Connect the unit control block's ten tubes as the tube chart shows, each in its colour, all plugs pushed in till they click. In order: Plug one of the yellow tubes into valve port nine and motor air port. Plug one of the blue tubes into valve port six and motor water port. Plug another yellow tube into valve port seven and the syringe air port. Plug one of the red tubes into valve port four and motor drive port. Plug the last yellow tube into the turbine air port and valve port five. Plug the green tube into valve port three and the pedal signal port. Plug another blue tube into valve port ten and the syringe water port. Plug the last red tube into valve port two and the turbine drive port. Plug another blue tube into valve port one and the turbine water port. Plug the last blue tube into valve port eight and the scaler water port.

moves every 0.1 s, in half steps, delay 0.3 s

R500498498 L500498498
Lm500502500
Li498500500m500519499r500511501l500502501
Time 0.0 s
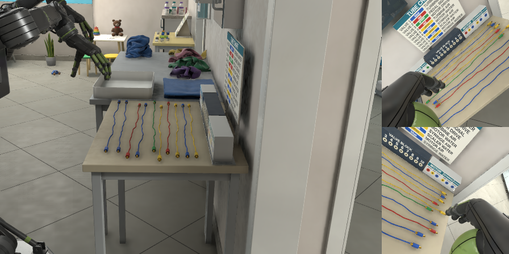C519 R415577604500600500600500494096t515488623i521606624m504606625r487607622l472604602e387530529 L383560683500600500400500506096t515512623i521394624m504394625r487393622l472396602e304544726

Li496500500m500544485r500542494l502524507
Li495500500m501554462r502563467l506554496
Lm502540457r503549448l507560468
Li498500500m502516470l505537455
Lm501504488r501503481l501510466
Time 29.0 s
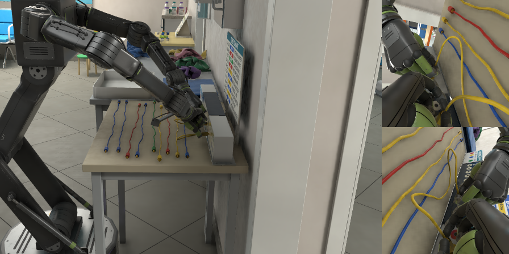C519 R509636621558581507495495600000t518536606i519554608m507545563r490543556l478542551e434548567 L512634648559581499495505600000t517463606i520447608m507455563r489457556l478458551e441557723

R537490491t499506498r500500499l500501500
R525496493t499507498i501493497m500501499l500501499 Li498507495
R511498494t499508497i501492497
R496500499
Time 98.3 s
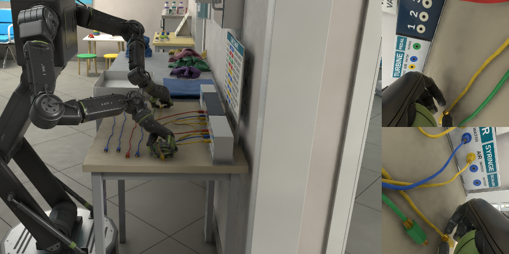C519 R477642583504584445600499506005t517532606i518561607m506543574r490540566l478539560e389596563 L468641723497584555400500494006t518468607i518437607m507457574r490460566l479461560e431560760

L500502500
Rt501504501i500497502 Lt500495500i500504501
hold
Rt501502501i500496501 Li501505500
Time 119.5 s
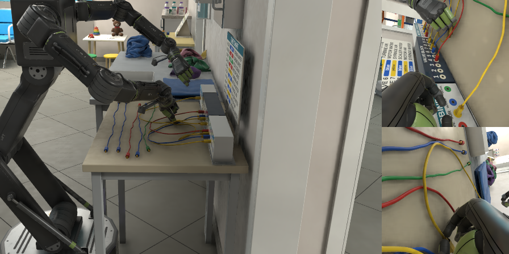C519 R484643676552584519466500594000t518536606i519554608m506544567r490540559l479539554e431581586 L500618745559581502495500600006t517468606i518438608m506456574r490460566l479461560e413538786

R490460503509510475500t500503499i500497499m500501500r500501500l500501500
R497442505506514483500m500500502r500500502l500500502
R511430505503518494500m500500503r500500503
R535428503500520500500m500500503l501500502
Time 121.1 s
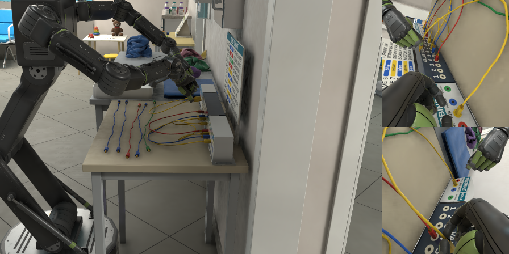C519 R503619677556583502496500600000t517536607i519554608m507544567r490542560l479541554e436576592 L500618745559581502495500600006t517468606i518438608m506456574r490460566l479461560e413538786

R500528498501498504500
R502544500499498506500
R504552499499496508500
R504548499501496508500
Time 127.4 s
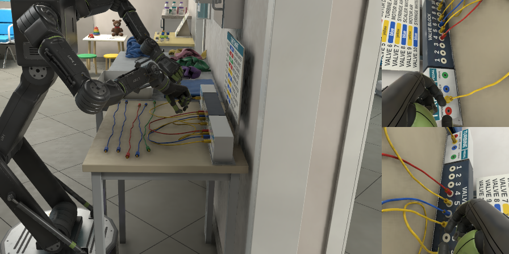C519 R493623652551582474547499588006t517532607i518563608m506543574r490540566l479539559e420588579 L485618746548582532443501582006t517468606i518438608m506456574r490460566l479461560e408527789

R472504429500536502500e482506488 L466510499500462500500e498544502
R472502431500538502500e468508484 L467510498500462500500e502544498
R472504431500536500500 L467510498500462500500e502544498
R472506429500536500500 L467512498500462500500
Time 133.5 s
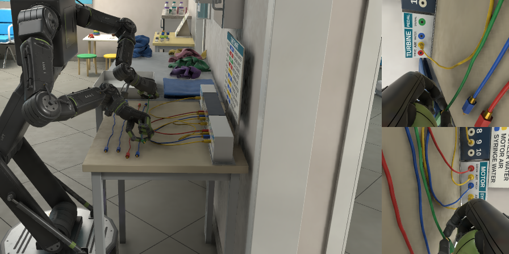C519 R457635604528571436592500540000t518536606i519555607m507545564r490542557l478541551e387592558 L451635742505572570400500507000t518463606i519445608m506455564r490457557l478458552e419560775

R510482545495464509500m500500501r500499501l501500501 L512482482498526502500t500498499i500502499r500499500e477496521
R515484548497462506500 L520482483498526500500m500501501r500500501l500500501
R519484550497462506500 L522484485498528500500
R521486552497462508500i501497499 L526482486498530502500m500500502e500460512
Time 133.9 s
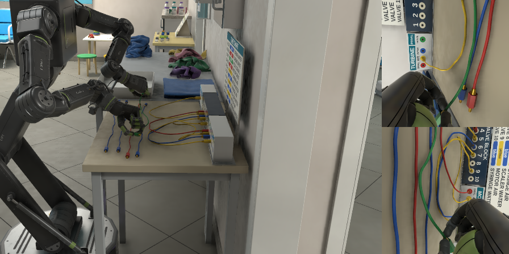C519 R452631611543569442578505563000t518536606i519555607m507544566r490542559l478540553e386588554 L446631738518570569403499526000t518463606i519445608m506455566r490458559l479459553e416560778

R526484555497462508500t500503499 L531482490498530502500e496456517
R530484558497462506500t500504498i501496498m500501499r500501499l500500499 L537484491498532502500t500497499i500503499e489460520
R535484564497462506500m500501498r500501498l500501498 L542486494498534502500t500498499i500502499e481460525
R537484568497464506500t501505498i500496498m500500497 L546484494496538503500t500497499i500503499e479460521
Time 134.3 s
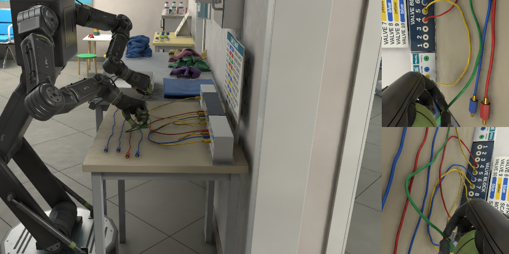C519 R457628622554570453556511582000t518536606i519555607m507544567r490541560l479540554e393586554 L452628734531571563411498546000t518463606i519445608m506456567r490458560l478459554e414555782

R542486569497466506500m500500497r500501498 L546484494496538503500i501503498m500500499e479460521
R544486573497470506500l500501499 L548484496496538501500t501496498i501504498r500500499l500500499e482462517
R546484574499472506500i501495498r500501498 L552486495496538501500m500500498r500500498
R549486576499476504500 L554486497498538502500t501495498i501505498m500500497r500499498l500500498
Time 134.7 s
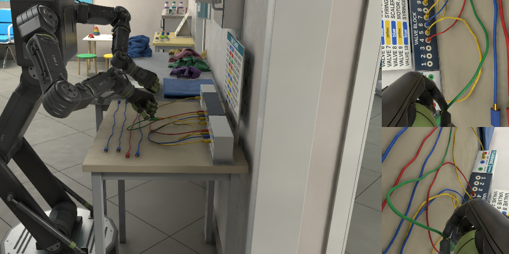C519 R465625637562572467531517594000t517536606i519555608m507545565r490542558l478541552e405584560 L462625732545572552426497567000t517463606i519445608m506456568r490458560l478459554e411546786

R551486578499480504500 L556486496497540505500r500499498l500499498
R553486580499484506500 L558488496495538505500m500499498
R555486581501486506500 L560488494495536507500r499499499
R556486583501490508500 L562488494495536509500
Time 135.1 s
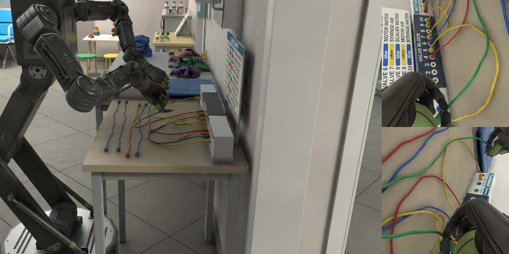C519 R476623653564574479510520598000t517536606i519554608m507545563r490543556l478542551e419583571 L474622730557574536448498585000t518462606i519445608m506456566r490458558l478459553e409539788

R558488583499494510500 L562488496495534511500
R558488583499496508500 L562490496497530510500
R553490580501498508500 L559490492497524510500
R541492563501500506500 L547492492497518508500
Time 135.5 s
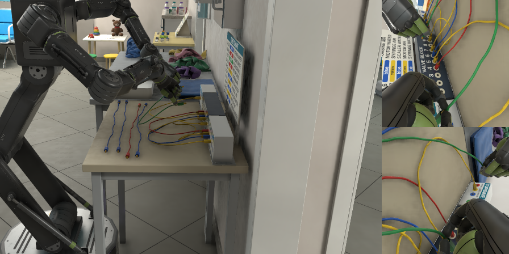C519 R489621672562577484499521598000t517536606i519554608m507545563r490543556l478542551e432580588 L488620729561578517474499597000t518462606i519445608m506455564r490457557l478458552e413533785

R528494545501502504500 L531494492499510506500t500496498
R513496520 L513496494
R503496504502500500500 Lt500497498i500503498m500501501r500501501l501501501
Rt501504498i501496498r499500500 L497496496t500497499m500501502r500501502l501501502
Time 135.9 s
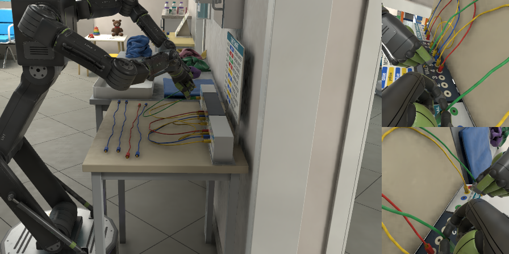C519 R501620689557581485496522598000t517536606i519554608m507545563r490543556l478542551e440575609 L501619728557582504493500600000t518462606i519445608m506455564r489457557l478458552e422531777

Rt500503499i500497499m500500502r500499502l501499501 Lm500501503r500501502
Rm500500503r500499503l501499502 Lr500501502l501501502
Rm500499503r500499503l501499503 Lm500500502
Rm500499503l500499502
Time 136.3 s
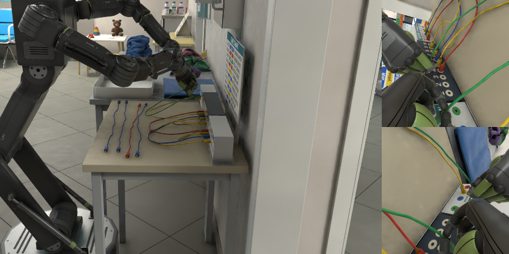C519 R503620692556581485496521598000t517536606i519554608m507545563r490543556l478542551e440574613 L503619727556583503494500600000t518462606i519445608m506456565r490458558l478459553e424531775

R497498496
hold
hold
hold
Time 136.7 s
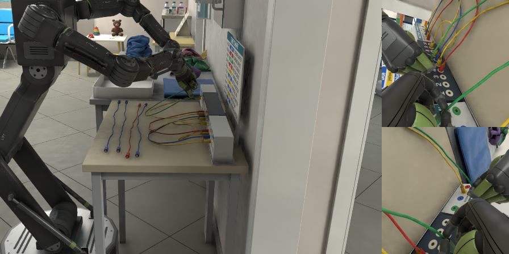C519 R503620692556581485496521598000t517536607i519554609m507544567r490542559l479541554e440574613 L503619727556583503494500600000t518462607i519445608m506456567r490459560l479460554e424531775

R498510498500500502500
R498526500501502506500
R498542500500502512500
R502550500500502514500
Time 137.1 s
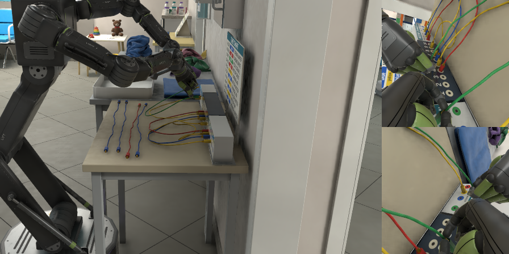C519 R503620692556581485496521598000t517536607i519554609m507543568r490542559l478540554e440574613 L503619727556583503494500600000t518462607i519445608m506456567r490459560l479460554e424531775

R504546497500502512500 L498496498500502500500
R502532500499502508500
R500514498
hold
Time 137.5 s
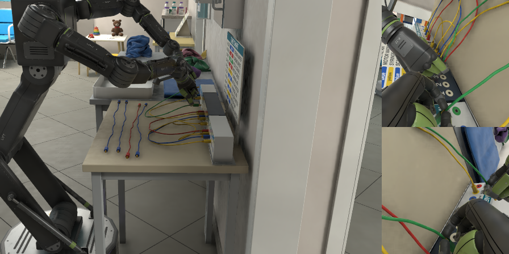C519 R504631692548586484496521598000t517536607i519554609m507543568r490542559l478540554e439576617 L503619727556583503494500600000t518462607i519445608m506456567r490459560l479460554e424531775

hold
hold
hold
hold
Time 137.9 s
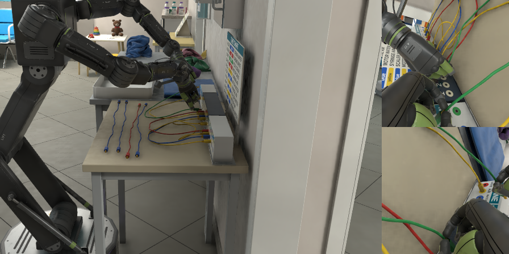C519 R504634692546587483496521598000t517536607i519554609m507543568r490542559l478540554e439576620 L503619727556583503495500600000t518462607i519445608m506456567r490459560l479460554e424531775

L498498498
R496496499
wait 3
R504498497
R508500497502500500500
R508498497
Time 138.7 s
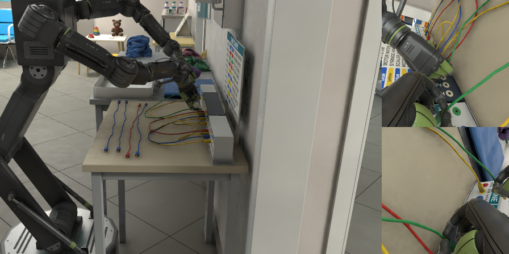C519 R504634692546587483496521598000t517536607i519554609m507543568r490542559l478540554e439576620 L503619727556583503495500600000t518462607i519445608m506456567r490459560l479460554e424531775

R506498497
R506496499
R506498499
R508496499
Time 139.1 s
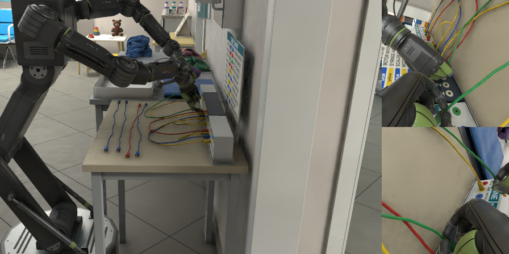C519 R505634692546587484496521598000t517536607i519554609m507543568r490542559l478540554e439576620 L503619727556583503495500600000t518462607i519445608m506456567r490459560l479460554e424531775

R512496496
Rt500504498i501496498r500500501
Rt500505498m500501500r500499500
Ri501496497m500501499r500500499l501500499
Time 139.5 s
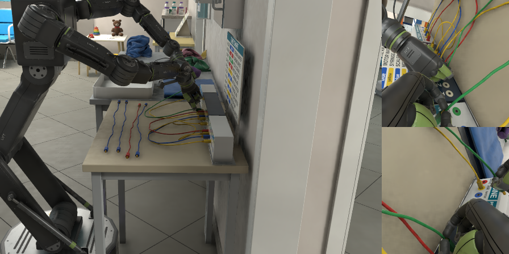C519 R507634692546587484496521598000t518536607i519554609m507543568r490542559l478540554e439575622 L503619727556583503495500600000t518462607i519445608m506456567r490459560l479460554e424531775

R502498498t500506497i501495497m500501498r500501498
Rm500500497r500501498l500501498
Rm500500497r500501498
R502496498500500498500t500507497i501494496
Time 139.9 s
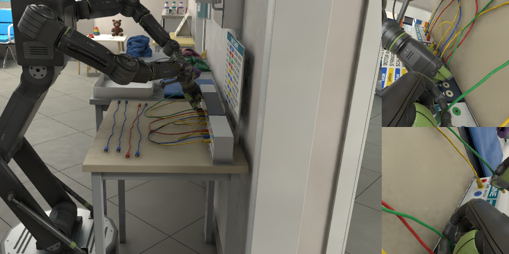C519 R508634692546587484496521598000t518536607i519554609m507544567r490541560l478540554e439575623 L503619727556583503495500600000t518462607i519445608m506456567r490459560l479460554e424531775

R512496496500498488500t500509496i501492495r500501499l500501499
R520496495501496480500
R527496490501496478500m500501499r500500499
R533494489502496482500
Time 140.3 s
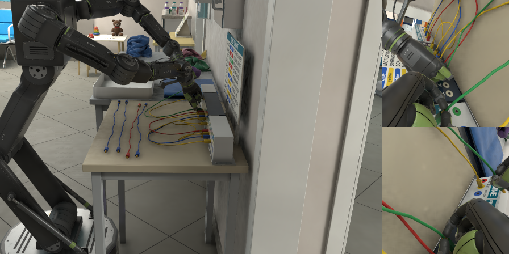C519 R508634692546587483496521598000t518536607i519555608m507544564r490543557l478541552e439575623 L503619727556583503495500600000t518462607i519445608m506456567r490459560l479460554e424531775

R527494490500498488500
R525494489
R513496492
R499496494e504500487
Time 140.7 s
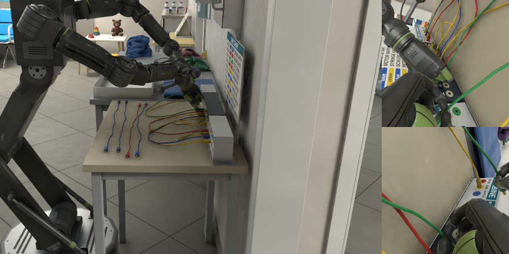C519 R510635693557581486494521598000t520536606i519554607m507545563r490543556l478542551e438577621 L503618727556583503495500600000t518462607i519445608m506456567r490459560l479460554e424531775

R491496495
R487496494
R487496496
hold
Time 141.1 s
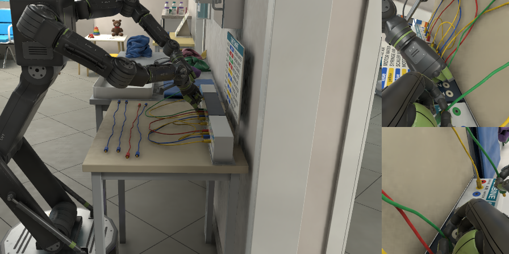C519 R510635693560579486495521598000t520536607i519555607m507545563r490543556l478542551e438577620 L503619727556583503495500600000t518462607i519445608m506456567r490459560l479460554e425531774

Ri502491495
hold
R498496498
Rt502509495i501491495
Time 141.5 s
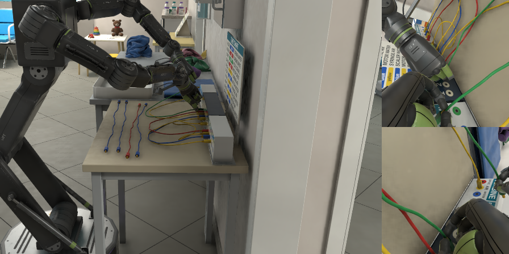C519 R509634692560579486495521598000t517537607i519555608m507545563r490543556l478542551e438578618 L504619727556583503495500600000t518462607i519445608m506456567r490459560l479460554e424531775

R496496499
hold
hold
hold
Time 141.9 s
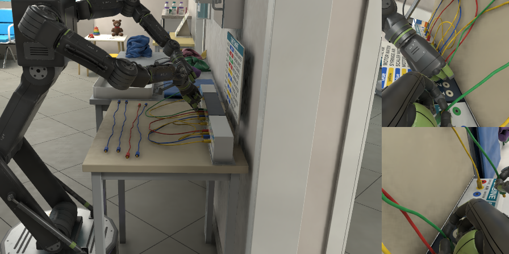C519 R509634692559579486495521598000t517537607i519554608m507545563r490543556l478542551e438578618 L503619727556583503495500600000t518462607i519445608m506456567r490459560l479460554e424531775

Rt502507496i502493496m500499501l500499500
Rt501502498i500499498m500500502r500498503l501498503
Rt501496499i499506499m500499508r500499505l501498506
Rt500495500i499508499m499500508r500498508l500499504
Rt500495500i499507500m500499504
Ri499503500m500500502r500499504l500500502
R495494497t500499500m500500502
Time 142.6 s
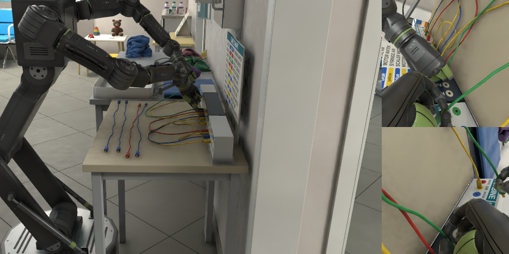C519 R509634692559579486495521598000t517537606i519556608m507545566r490541559l479540554e438578618 L503619727556583503495500600000t518462607i519445608m506456567r490459560l479460554e424531775

R490484497
R488478498502504502500m500500502l500500501 L499502492500500502500
R487478494506512503500 L498506484501500506500
R484474488513520506500l501500501 L499518478499502510500
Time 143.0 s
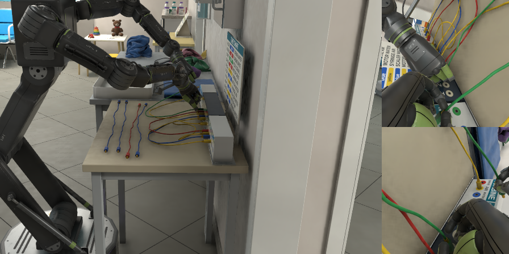C519 R508634692559579486495521598006t517532606i518562608m506544572r490540565l478540558e438578617 L503619727556583503495500600000t518462607i519445608m506456567r490459560l479460554e424531775

R481466482517526508500m500500501l501499501 L500528474500504514500
R483460478519530509500 L501540476500504516500e528534466
R482462474519532509500e498506484 L504544483500502516500e522548469
R485468478515528508500e491510479 L505540493500502514500e519546473
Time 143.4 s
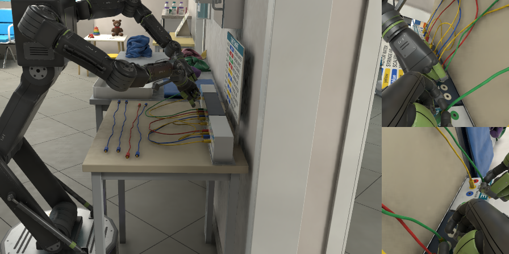C519 R506629691556581485503516599006t517532606i518562608m507544573r490540566l478540559e438579613 L503621724552585502496500600000t517462607i519445608m506456567r490459560l479460554e427531772

R492472485513520506500 L503528495499502510500e517538476
R495484491509512505500 L500520498e508524485
Le503510494
R498496498 L498498498502500500500
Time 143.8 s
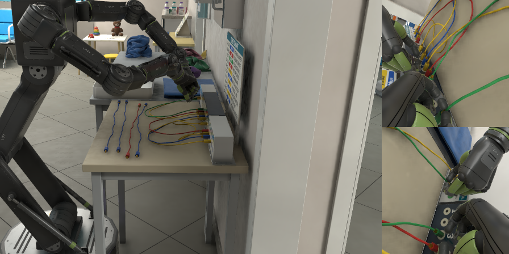C519 R502621687548587486524503597006t517532606i518562608m507544574r490540566l479539559e436581607 L504630721542591501498500600000t517462607i519445608m506456567r490459560l479460554e432539765

hold
L498496498500500500500
L502496498
L506498497
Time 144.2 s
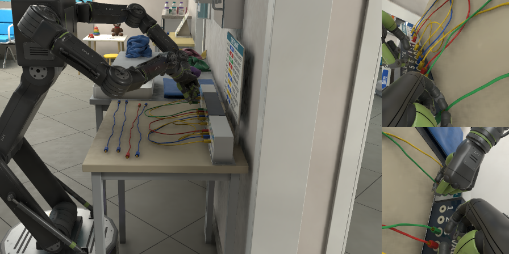C519 R502620686545588486529500596006t517532606i518562608m507544574r490540566l479539559e435582606 L504633721539592501499500600000t517462607i519445608m506456567r490459560l479460554e433541764

L507498495e501514494
L508498497e501514494
L506498501e503514494
L506496497e503514494
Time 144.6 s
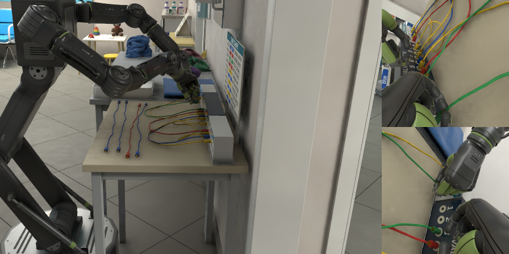C519 R502620686545588486529500596006t517532606i518562608m507544574r490540566l479539559e436582606 L506634720539592500499500600000t517462607i519445608m506456567r490459560l479460554e433543763

L508496499500498498500e498514498
L508496499501498494500e498516502
L508496501501500490500t500497498e497512505
L508496501500500488500t500496498i501504498e499510504
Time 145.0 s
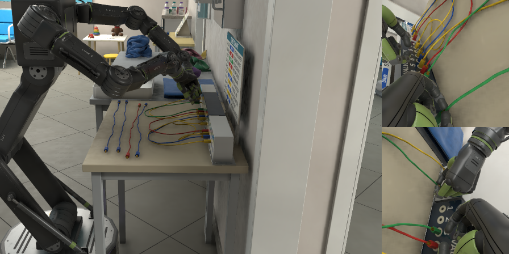C519 R502620686545588486529500596006t517532606i518562608m507544574r490540566l479539559e436582606 L507634720539592500499500600000t518462607i519445608m506456567r490459560l479460554e433544763

L506496499m500500499r500500499l500499499e498508502
Li501505498m500500498r500499498
Lt499495498m500500497l500499498
Lr500499498l500499498
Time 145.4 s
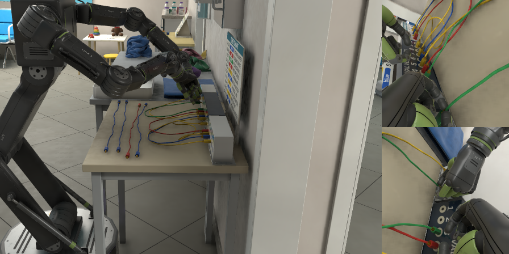C519 R502620686545588486529500596006t517532606i518562608m507544574r490540566l479539559e436582606 L508634721544590501498500600000t519462606i519445608m506456567r490459560l479460554e432546764

Li500505497m500499498r500499498
L510494501501498492500t500492496i501507496
L521492503501496480500i501508496
L529490506501496476500m500500499l500500499
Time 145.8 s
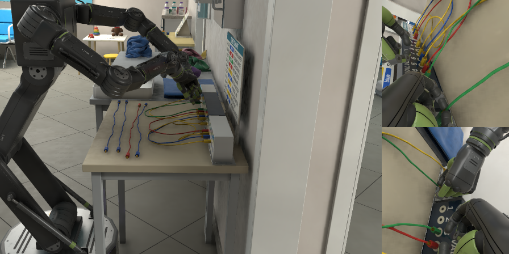C519 R502620686545588486529500596006t517532606i518562608m507544574r490540566l479539559e436582606 L508634721545589501498500600000t519462606i519445608m506456565r490458558l478459552e431547765

L536488509501496478500i501508496r500500499
L534490510500496486500
L534488510
L523490507501496494500
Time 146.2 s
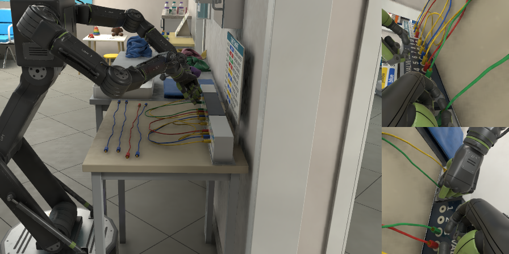C519 R502620686545588486529500596006t517532606i518562608m507544574r490540566l479539559e436582606 L510634720553585501497500600000t519462606i519445608m506455563r490457556l478458551e430549767

L506492501
L498494498
L492494497
L490494497
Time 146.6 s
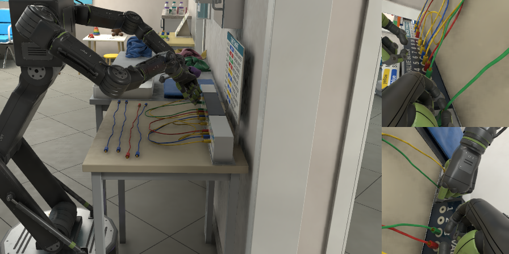C519 R501619686545588487529500596006t517532606i518562608m507544574r490540566l479539559e436582606 L510634721557582501497500600000t519462605i519445607m506455563r490457556l478458551e428551768

hold
Lt500494497i501506497
Lt500493496i501507496
L494496497t501492496
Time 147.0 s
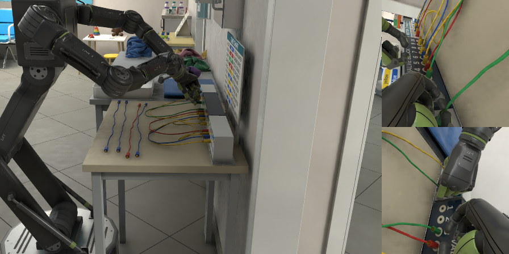C519 R502620686545588486529500596006t517532606i518562608m507544574r490540566l479539559e436582606 L510634720559581502496500600000t518462606i519445608m506455563r490457556l478458551e427550770

Lt500493496i501506496m500500501r500500501l501500501
Lt500499498i500500498m500500502r500501502l501502503
Lt500504501i500495499m500501507r500502506l501503505
Lt500506501i499493499m500501510r500502508l500501505
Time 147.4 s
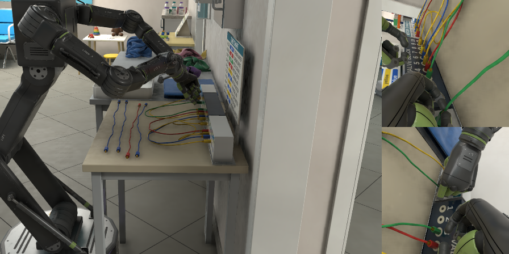C519 R502620686545588486529500596006t517532606i518562608m507544574r490540566l479539559e436582606 L509633721559581502496500600000t518462607i519445609m506455563r490457556l478458551e427549770

Lt500506501r500501507l500500503
Lt500503499m500500505l500500502
Lt500500499l500500502
hold
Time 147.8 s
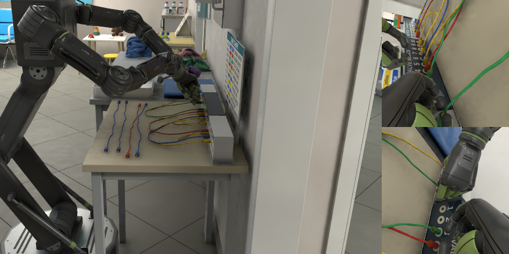C519 R502620686545588486529500596006t517532606i518562608m507544574r490540566l479539559e436582606 L509633720559581502496500600004t517467607i518440607m506457571r490459563l478461556e427549770

L496492499l501500502
L494484497
R489494491500504500500 L490478497500494500500
R479492481500510500500 L488478498500486500500
R471492464498516498500 L480478499500478500500
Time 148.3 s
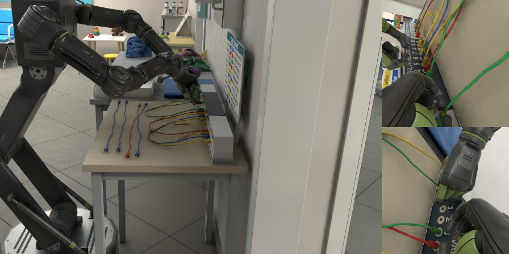C519 R502620686545588486529500596006t517532606i518562608m507544574r490540566l479539559e436582606 L509633720559581502496500600006t517468606i518438607m507457574r490459566l478461559e427549771

R464494444498520498500 L472474502500470500500
R463496432498524500500 L464474503500466500500
R466498428498524500500 L460478505500464500500
R470500427498524498500 L461482507500464502500
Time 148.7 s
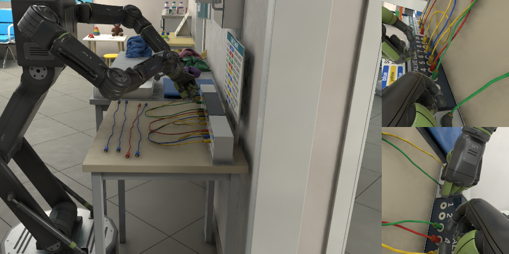C519 R498619682544588483536500593006t517532606i518562608m507544574r490540566l479539559e434584602 L506629720558581508486500599006t517468606i518438607m507457574r490459566l479461559e426542772

R470502427498526498500 L461486507498464502500e496474503
R470502427498526498500 L459488508500464500500e491492509
R472504427498524500500 L457492510500464500500e488506514
R470506427498524500500 L457494508500464500500e488514516
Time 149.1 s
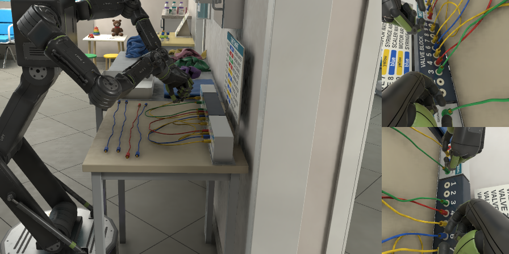C519 R491618666541588475552501586006t517532606i518562608m507544574r490540566l479539559e428588591 L498624723554581522461501592006t517468606i518438607m507457574r490459566l479461559e426531773

R472502427498524498500 L459494508500464500500e488522516
R474504427498524498500 L459496510500464500500e488528516
R472508427498526500500 L457500510500464502500e489536512
R472504429498526498500 L459496510500464500500e491532509
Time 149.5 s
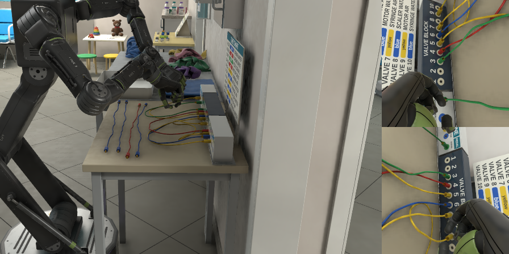C519 R484619650536587467567501574006t517532606i518562608m507544574r490540566l479539559e420590581 L488623725545582535437502578006t517468606i518438607m507457574r490459566l479461559e423532776

R472508427496524501500 L457500510500466500500e493538505
R474504427496524499500 L459498510500464500500e496532503
R472508429498524498500 L459502510500464502500e505524493
R472508427498526500500 L459504510500464500500e511518488
